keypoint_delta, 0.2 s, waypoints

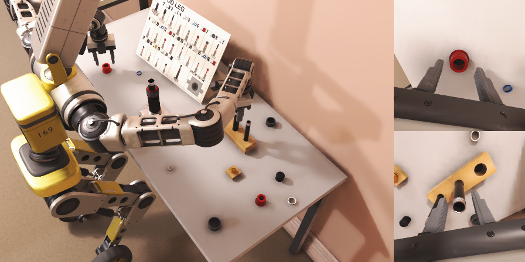R 142 1057 915, 0 100 0, -22 0 98, 42. L -387 1133 1270, -1 100 0, 98 1 20, 55. Base. Camera 1186, 0 78 62, 100 0 0

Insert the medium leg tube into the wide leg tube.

R500506500491500539509500461 L500500500 B500500500
